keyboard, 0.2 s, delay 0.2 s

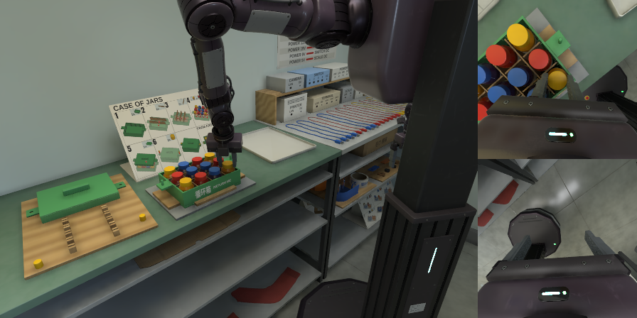R 635 544 1051, 0 100 0, 99 0 15, 110. L -55 457 923, 3 94 35, 99 0 -10, 37. Base. Camera 1349, -2 43 90, 100 4 0

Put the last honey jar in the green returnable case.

L> x36
